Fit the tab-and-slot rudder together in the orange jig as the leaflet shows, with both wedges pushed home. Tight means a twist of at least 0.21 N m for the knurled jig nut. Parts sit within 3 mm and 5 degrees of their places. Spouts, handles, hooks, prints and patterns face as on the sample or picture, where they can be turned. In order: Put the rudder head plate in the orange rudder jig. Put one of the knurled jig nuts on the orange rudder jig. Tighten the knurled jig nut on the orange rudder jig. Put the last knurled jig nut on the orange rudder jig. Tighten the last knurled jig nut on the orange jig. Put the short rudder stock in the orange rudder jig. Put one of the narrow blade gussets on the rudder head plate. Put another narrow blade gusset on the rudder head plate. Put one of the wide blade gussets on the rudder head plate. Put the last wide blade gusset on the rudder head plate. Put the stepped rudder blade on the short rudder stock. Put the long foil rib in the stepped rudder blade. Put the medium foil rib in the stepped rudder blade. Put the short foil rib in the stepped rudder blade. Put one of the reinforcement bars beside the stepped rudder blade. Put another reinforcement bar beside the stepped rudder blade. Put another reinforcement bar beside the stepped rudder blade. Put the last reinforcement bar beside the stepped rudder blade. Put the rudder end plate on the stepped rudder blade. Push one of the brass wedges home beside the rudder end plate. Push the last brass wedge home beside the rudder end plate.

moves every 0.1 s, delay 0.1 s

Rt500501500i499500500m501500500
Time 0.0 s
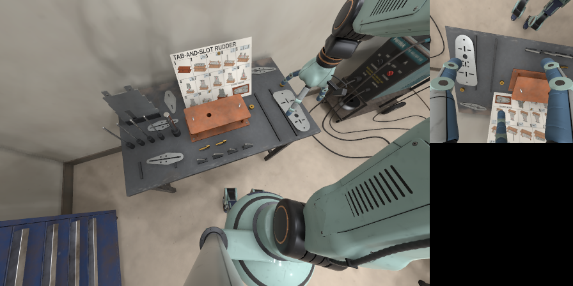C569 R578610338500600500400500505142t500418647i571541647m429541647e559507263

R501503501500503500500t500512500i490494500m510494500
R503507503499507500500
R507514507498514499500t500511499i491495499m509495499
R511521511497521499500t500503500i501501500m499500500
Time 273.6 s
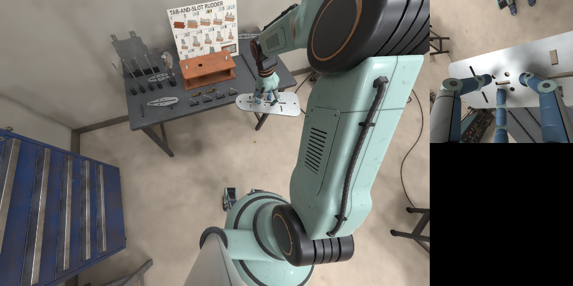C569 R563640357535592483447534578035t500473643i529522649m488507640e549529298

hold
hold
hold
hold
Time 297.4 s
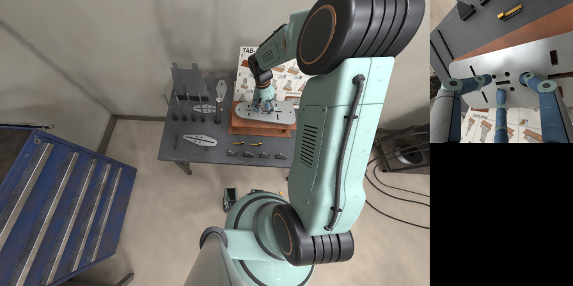C569 R564654354535592481448535578036t500473643i528523649m488507640e549535303

R499501500
R499501500
R499500500
hold
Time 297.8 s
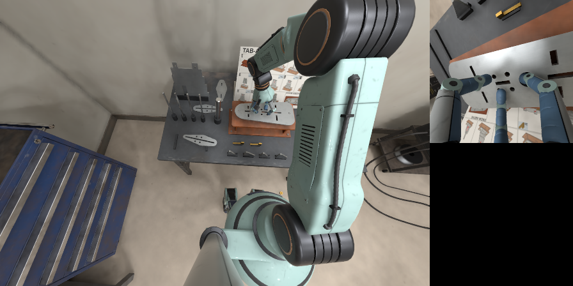C569 R564657354535592481448536578036t500473643i528523649m488507640e549537305

hold
hold
hold
hold
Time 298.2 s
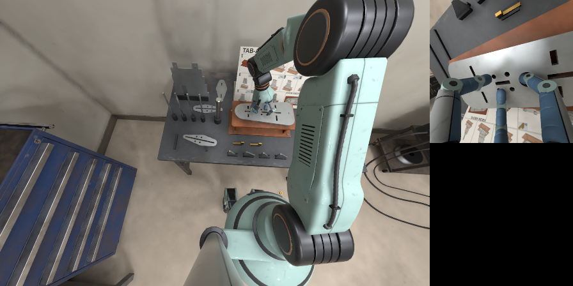C569 R564657355535592481448535578035t500473643i528522649m488507640e549537305

hold
hold
hold
hold
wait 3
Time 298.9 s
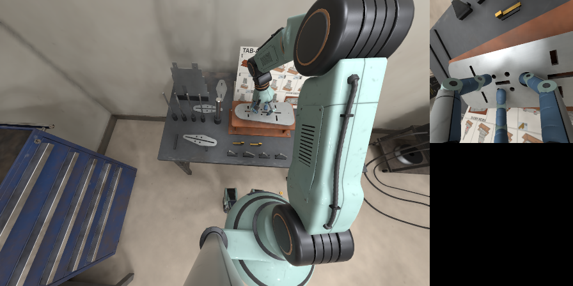C569 R564657355535592481448535578035t500473643i528522649m488507640e549537305

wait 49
R500497500501501500500t500498501i480483487m497502501
R501498501502501501500t500494502i484487490m493504503
R502499501503500501500t500494502i488489492m491506504
R503500501t500493502i496494495m486508505
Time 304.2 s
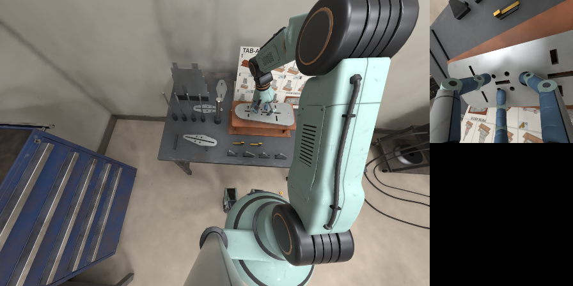C569 R565657355533593483448533579040t500469644i530522649m485508641e549537305

R502500501501500499500t500493502i502497497m483510505
R502500501500500498500i502498497m484509504
R501499501500500497500t500494501i503498497m484510502
R500499500500500497500t500495500i502498496m487508501
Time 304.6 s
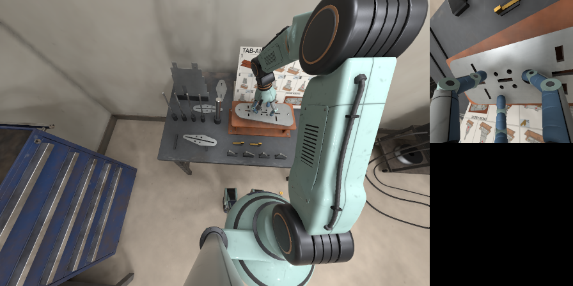C569 R566657356533593485448531579062t500462646i537523649m468518646e550536304

R500499500500500497500t500495500i502498496m492505500
R500498500500500497500t500494500i501498496m495503500
Ri500497496m500501500
R498499500499500500500t500495500i501497496m499501500
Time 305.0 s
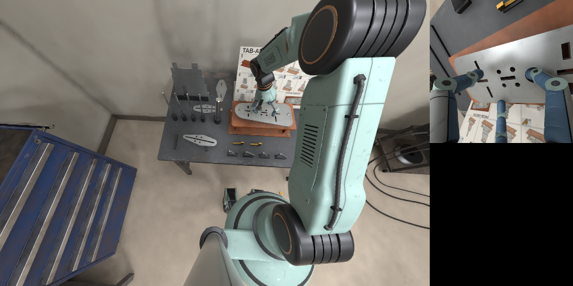C569 R567656356536592486448532579079t500455646i542526648m458524647e550536304

R498499500499501501500
R498499500500501501500t500495500i502497496m497501500
R497499500500501501500
R497499500500501502500t500495500i504499496m495503500
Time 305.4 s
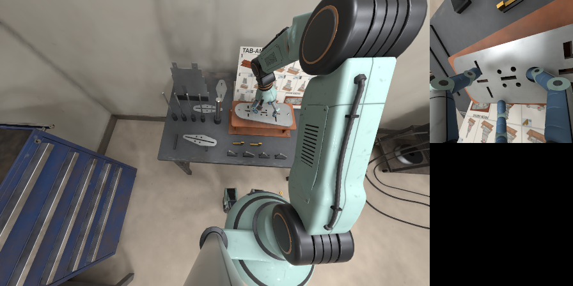C569 R567657356534593486448531579084t500450646i544526647m457525647e550536304

R497499499501502502500t500496500
R497499498502503502500t500495500i507501497m495504500
R497499498503503502500t500496500i508501497m495503500
R496499498503503502500i509502498
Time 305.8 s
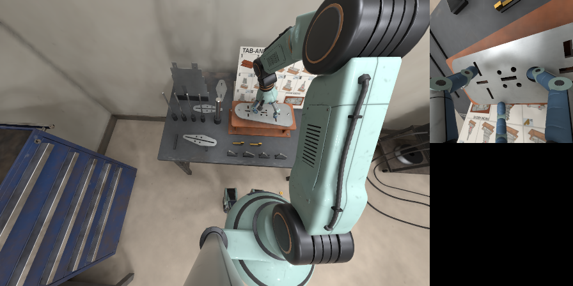C569 R568657356532594487449528581091t500445646i544526646m453527647e551535303

R496499499502502502500i509502498m498501500
Ri506501498
Ri499501501
Ri497501502
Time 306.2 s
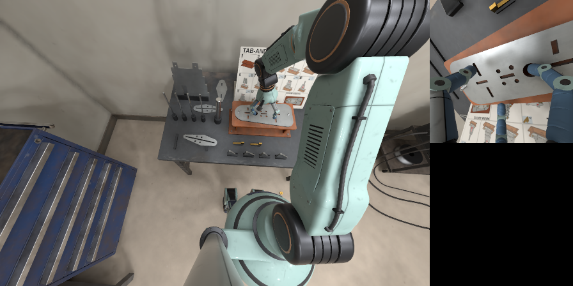C569 R567657356530595489450525583100t500443646i553528644m450529647e552534302

hold
hold
R500500499
hold
hold
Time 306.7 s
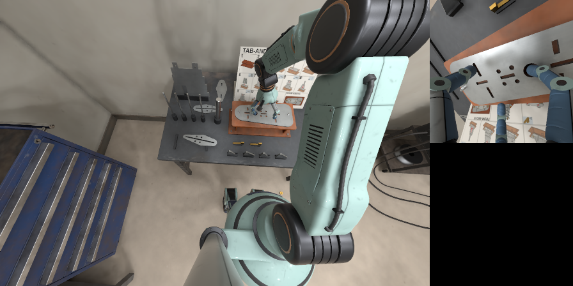C569 R567657355529595489450525583099t500443646i550529646m450529647e552534302

hold
R499498499502502500500
R499495498505503500500
R499489497506504500500
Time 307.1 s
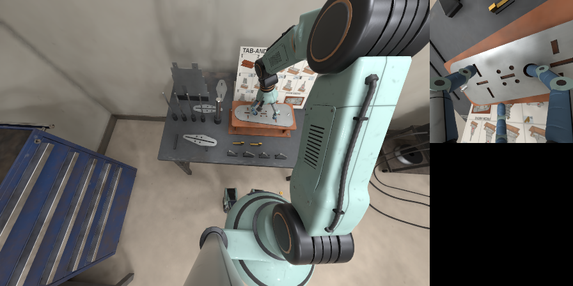C569 R567656355529595490452523585099t500443646i550528646m450529647e552533302

R499485496507504501500
R499486496506504501500
R500489498504503501500
R500494500
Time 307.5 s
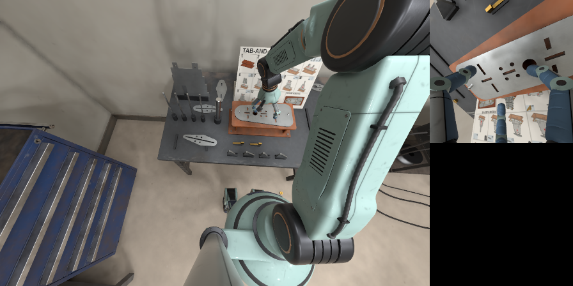C569 R566651354528596498457515589099t500443646i550528646m450529647e552527296

hold
hold
R501490499500499500500t500505500i494497500m505497500
R503481498500497501500t500511500i489494500m510494500
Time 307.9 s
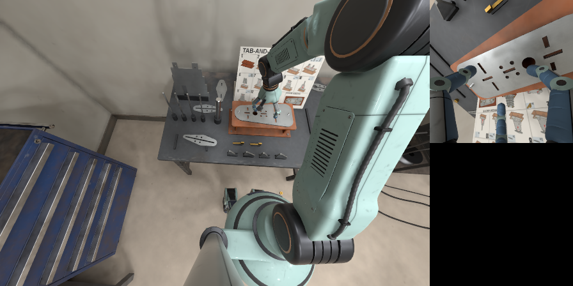C569 R566649354527596498457514589099t500443646i550528646m450529647e552526295

R509483495499492504500i489494500m510494500
R516490492498486506500t500508500i489494500m510494500
R519495491498483506500t500511500i489494500m510494500
R519497491498483506500t500511500i490494500m510494500
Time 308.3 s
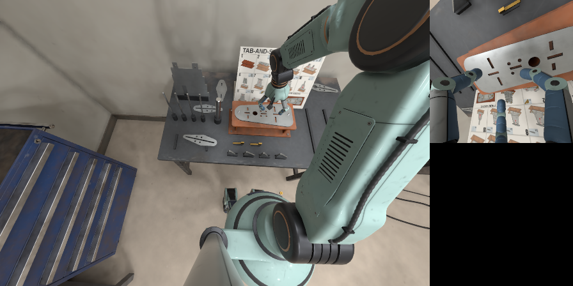C569 R571643351521598500443512581073t500455647i538522646m461522647e555521289

R519498491498483507500t500512500i490494500m511494500
R519499490498483507500t500503499i496498499m504498499
R519498491498483506500t500513496i483491494m517490494
R518498491498482506500t500504499i496498499m505497498
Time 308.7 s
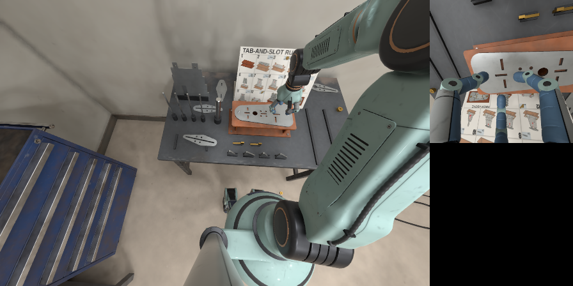C569 R579642347511599502423508564051t500466646i528516646m471517646e560519285

R517499492498483506500t500515496i483490494m518490493
R516499492498485506500t500498502i505503503m496502503
R513499494499488505500t500505499i493496498m507496498
R508499496499492503500t500494503i509505504m491505504
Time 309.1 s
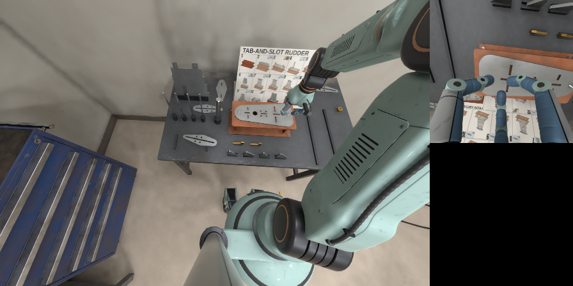C569 R586642344502600501410501544029t500475644i518511644m482511644e565518284

R504500498499496501500
R501500500
hold
hold
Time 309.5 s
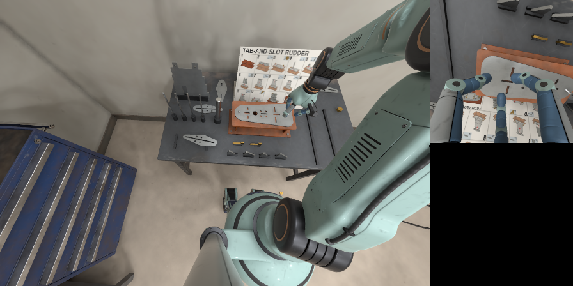C569 R588642343500600500408500539041t500471646i524514646m476514646e567518283

hold
B499498495
B499495487
B499492477
B499488467
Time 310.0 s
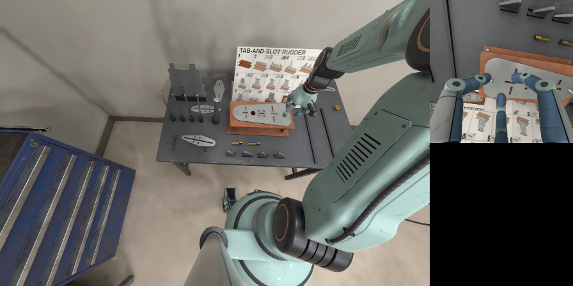C569 R588642343500600500408500539042t500471646i525515647m475514646e566518284

B498485458
B498482451
B497479443
B497477436
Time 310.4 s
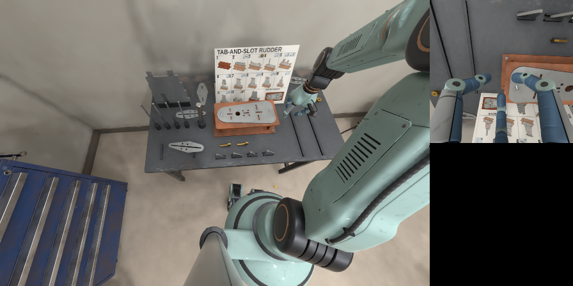C569 R588642343500600500408500539042t500471647i525515647m475514646e565518284

B496476431
B496474426
B496472423
B496472421
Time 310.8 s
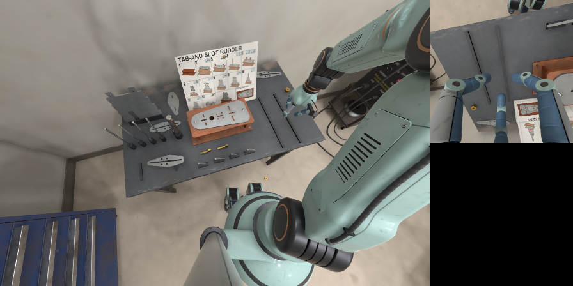C569 R588642343500600500408500539042t500471647i525515647m475514646e564518284

B495472420
B495471419
B496471420
B496472422
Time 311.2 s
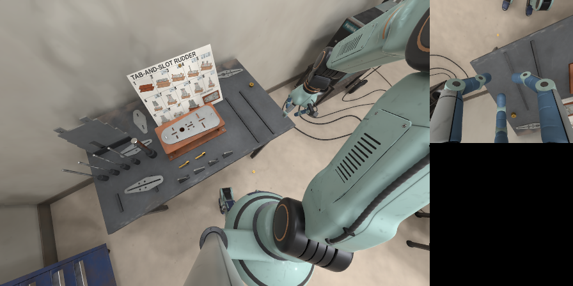C569 R588642343500600500408500539042t500471647i525515647m475514646e564518284

B496474425
B496475430
B497477436
B497479442
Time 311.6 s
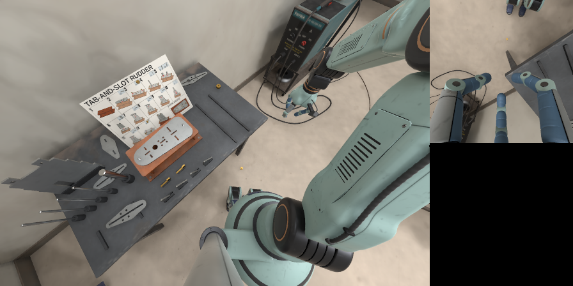C569 R588642343500600500408500539042t500471647i525515647m475514646e565518284

B497482448
B498485457
B499488466
B499491475
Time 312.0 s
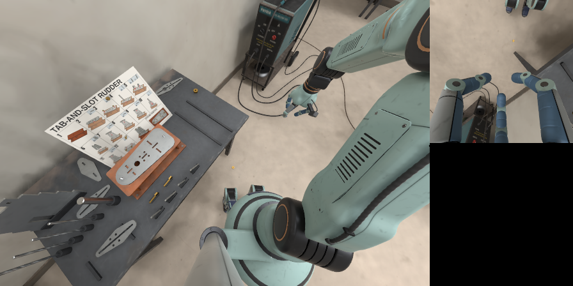C569 R588642343500600500408500539042t500471647i525515647m475514646e566519284

B500494484
hold
hold
hold
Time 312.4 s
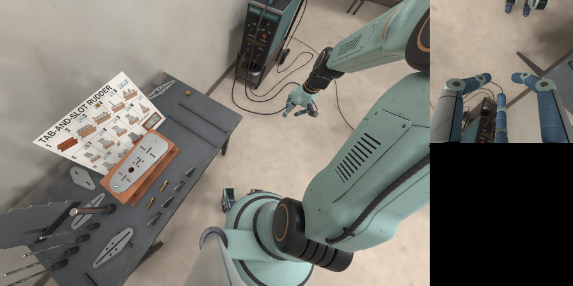C569 R588642343500600500408500539042t500471647i525515647m475514646e567519284

hold
hold
hold
R500503500
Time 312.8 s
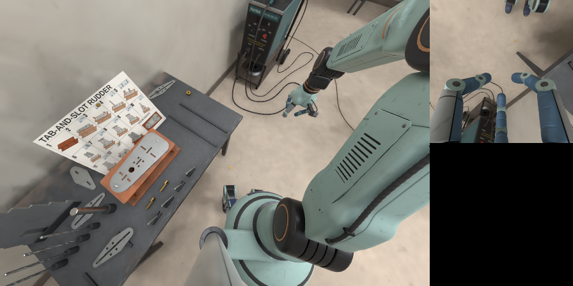C569 R588642343500600500408500539042t500471647i525515647m475514646e567518284

R500508499e500508499
R500513499e499515498
R500516498e499520497
R500518499500500500500e499521498
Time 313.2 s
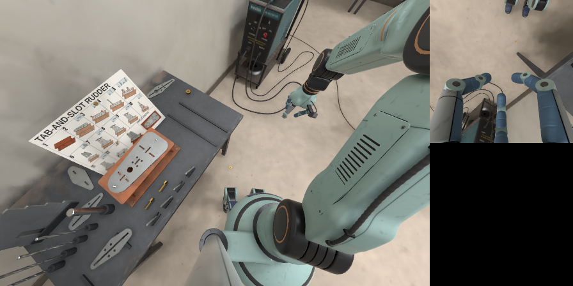C569 R588642342500600500408500539042t500471647i525515647m475514646e567518283

R500523501e500523500
R500524501e500524501
R500522500e500522500
R500520500e499520499
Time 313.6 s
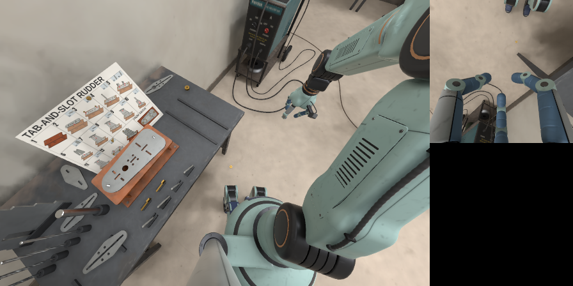C569 R588643342500600499408500539042t500471647i525515647m475514646e567519283

R500520501e499521500
R500520501e499520500
R500519500e499520500
R500520500e499520500
